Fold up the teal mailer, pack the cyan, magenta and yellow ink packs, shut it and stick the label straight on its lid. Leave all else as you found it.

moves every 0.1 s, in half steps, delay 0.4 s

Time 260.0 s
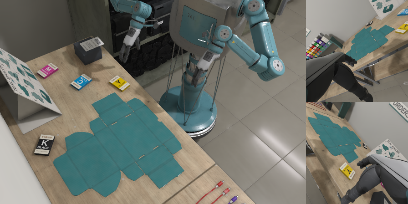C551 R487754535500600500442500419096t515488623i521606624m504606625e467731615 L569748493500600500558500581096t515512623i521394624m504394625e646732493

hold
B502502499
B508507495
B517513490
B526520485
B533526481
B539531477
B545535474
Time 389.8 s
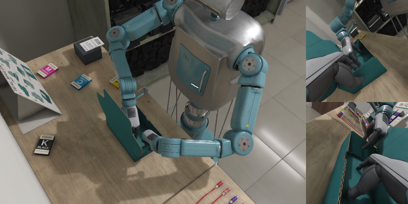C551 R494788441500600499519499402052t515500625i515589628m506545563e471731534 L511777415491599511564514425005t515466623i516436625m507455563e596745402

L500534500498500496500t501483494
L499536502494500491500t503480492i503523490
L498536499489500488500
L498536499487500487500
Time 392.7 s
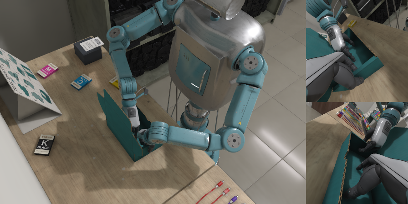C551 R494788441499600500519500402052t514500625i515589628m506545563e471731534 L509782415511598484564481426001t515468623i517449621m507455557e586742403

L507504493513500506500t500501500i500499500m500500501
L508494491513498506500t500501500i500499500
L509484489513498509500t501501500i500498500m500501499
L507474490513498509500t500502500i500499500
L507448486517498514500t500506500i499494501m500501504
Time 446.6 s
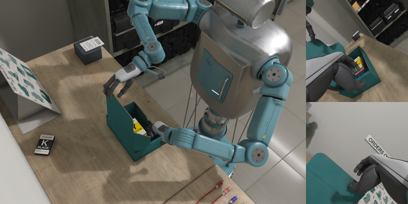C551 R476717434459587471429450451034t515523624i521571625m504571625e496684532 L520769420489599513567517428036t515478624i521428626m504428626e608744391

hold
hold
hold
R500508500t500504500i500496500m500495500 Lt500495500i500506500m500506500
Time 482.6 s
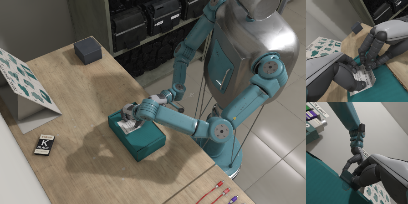C551 R502766447430547447461412473000t515539625i521552625m505553625e557764552 L491769440500600500573500432037t515480625i521428625m504429625e576735410

R500494500t500494499i500510500m500508500 Lt500497499
R500494500t501489498i500513500m500512500 Lt500497500i500499501
Rt501490498 Lt500494499i500501500m500500501
Rt501493498 Lt500493499i500503499m500501500
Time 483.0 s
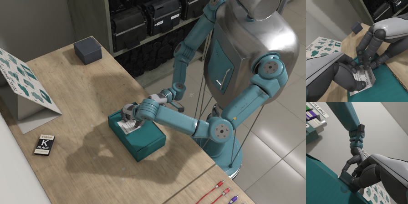C551 R502764447430547447461412473006t515534625i521555625m505556625e557764552 L491769440499600500573500432037t515480624i521428625m504428625e576735410

Rt501498499
Rt500501500m500500501 Li500502500
Rt500503500
Rt500504500
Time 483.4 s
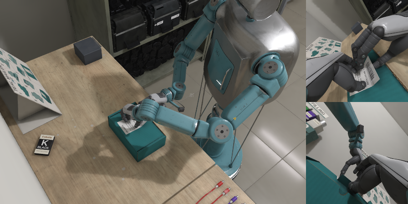C551 R502763447430547447461412473031t515521624i521567625m504568625e556764552 L491769440499600500573501432036t515479624i521428625m504428625e576736410

Rt501504500
R502500504t501504501
R509496508t501504501
R512492511
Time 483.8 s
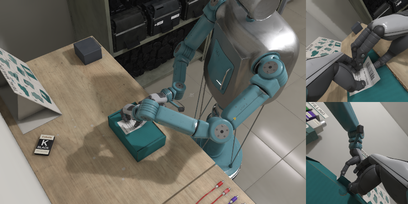C551 R502763447430547447461412473032t515521623i521568625m504568626e556764552 L491769440499600500573501432033t515477623i521431625m504428624e576736410

R517488511t500505499 Lt500497500
R515490510t499505499 Li500499500
R507498504t499501500 Lt499499501
Rt499499500 Lt500500501i500498501m500500501
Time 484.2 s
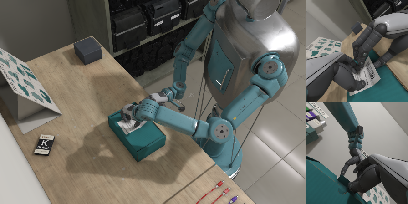C551 R503763448430547447461412473031t516522625i521568625m504568626e557764553 L491769440499600500573501432032t515477623i521431625m504429624e576736410

hold
Lt499501500
hold
Lt499502500m500499500
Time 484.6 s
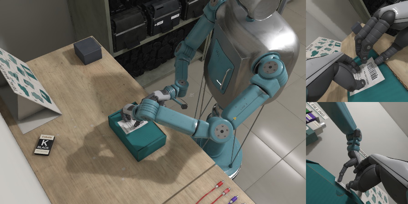C551 R505761450430547447461412473027t515526624i521568625m504568626e558765555 L492769440499600500573501432031t516476624i521430625m504429624e576736410

R496502499 L502518497
R494504498
Lm500499501
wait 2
R515496510
R528490526
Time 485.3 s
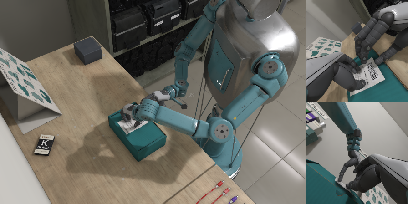C551 R505762450430547447461412473028t515525624i521568625m504568626e558765555 L492769440499600501573501432031t516476624i521430625m504429624e576736410

R529486546e505512547
R520484557e501508556 Li500498500
R508488539e501504539
R500496514e500500514
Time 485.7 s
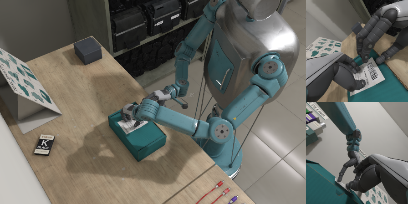C551 R507761451430547447461412473028t515525624i521568625m504568626e558766555 L492769440499600501573501432031t516476624i521430625m504429625e576736410

hold
R498502499
hold
R495496511 L502508497
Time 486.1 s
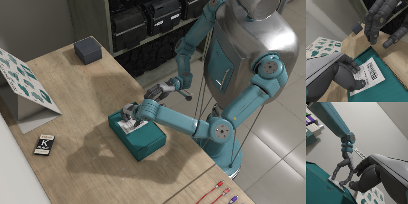C551 R511758460430547447461412473028t515525624i521568625m504568626e559767565 L492769440499600500573501432032t516476624i521430625m504429625e576736410

R492486531 L502492497
R485480548 L511480505
R479478556 L529474522t500502500i500499500
R475478555 L544486532
R480480544 L535498526
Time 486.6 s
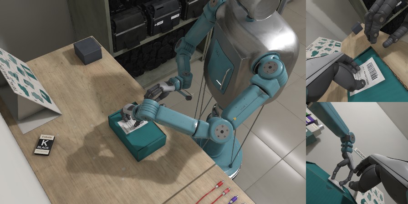C551 R511758461430547447461412473028t515525624i521568625m504568626e559767566 L492769440499600500573501432032t516476624i521429625m504429625e576736410

R490490522 L518502512
Lm500499500
L500502500
R500500500 L500500500
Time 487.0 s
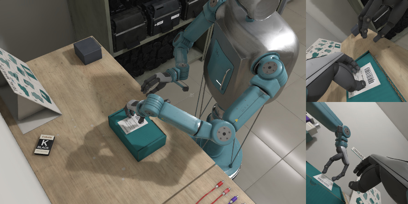C551 R507753472430547447461412473028t515525624i521568625m504568626e556765576 L497765444500600500573500432035t515478624i521428625m504428625e579737408

R497496508 L507500504
R496490517 L513502509
R497490515 L512512508
L506518506
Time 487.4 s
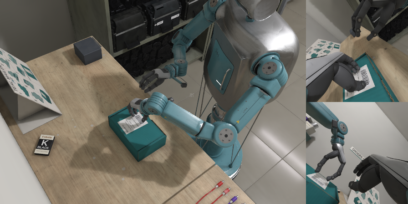C551 R505752475430547447461412473028t515525624i521568625m504568626e555765579 L499766446500600500573500432036t515479624i521428625m504427625e580738407

L502522501
L500522500
L500516500
hold
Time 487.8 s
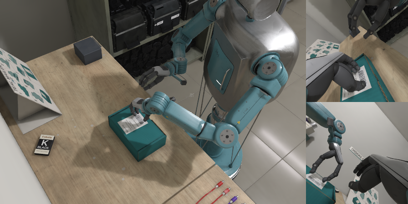C551 R505750477430547447461412473028t515525624i521568625m504568626e555764581 L501767447500600500573500432036t515479624i521428625m504427625e581739407

Lt500500501
hold
Lm500499501
hold
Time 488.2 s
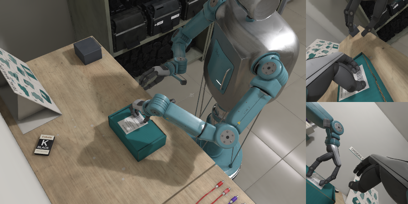C551 R505750477430547447461412473028t515525624i521568625m504568626e555764581 L501769447499600500573501432036t515479624i521428625m504428625e582740407

hold
R499500502 Lm500499501
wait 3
R499500502t500496500i500504500m500504500 L507488493t500504500i500496500m500494501
R496500502t500491500i500510500m500509500 L514464486t500509500i500493501m500490501
R493498507t500490500i500510500m500510500 L525444473t500507499i500494500
R491494513499502502500 L537444462t500504500m500497500
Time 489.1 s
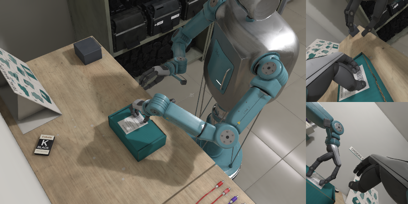C551 R505750478430547447461412473028t515525624i521568625m504568626e555764582 L501769447500600500573500432036t515479625i521428625m504428625e582740407

R487492520 L550450447m500501499
R481492525500500500500 L559458436
R476490532 L564464430t500499500
R475490534 L568468427
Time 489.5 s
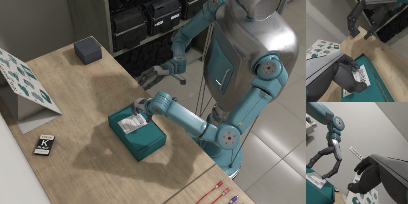C551 R504750478430547447461412473044t515518624i521577625m504576626e554763582 L504763444500600500573500432049t515485625i521422626m504420626e584738404

R474488535 L569470426
R474488535 L570470424
R474490535 L569470426
R475492534 L563472431
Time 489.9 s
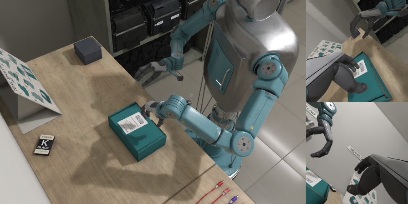C551 R500749484429547447461412474049t515515624i521579625m504579626e553761587 L516754432500600500573500432051t515486625i521421625m504421625e594734394

R484494521 L539482456
L516494484
hold
R500500500
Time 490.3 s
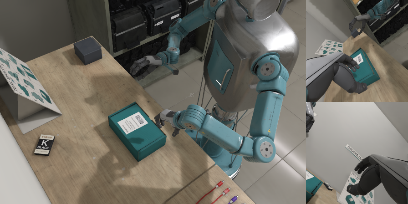C551 R495746491429547447461412474049t515515624i521579625m504579626e551757594 L531747416500600500573500432050t515486625i521421625m504421625e610729385

hold
hold
hold
hold
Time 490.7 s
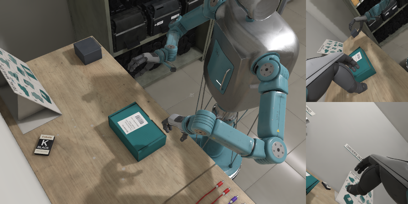C551 R493745494429547447461412474049t515515624i521579625m504579626e551756597 L536745411500600500573500432050t515486625i521421625m504421625e615726383

hold
hold
hold
hold
hold
R502500501
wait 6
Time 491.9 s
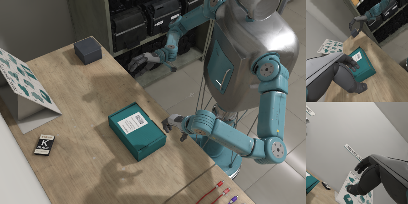C551 R493745494429547447461412474049t515515624i521579625m504579626e551756597 L536745411500600500573500432050t515486625i521421625m504421625e615726383

hold
hold
hold
hold
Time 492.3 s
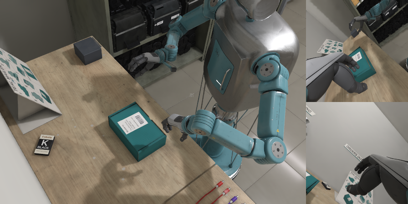C551 R493745494429547447461412474049t515515624i521579625m504579626e551756597 L536745411500600500573500432050t515486625i521421625m504421625e615726383

done
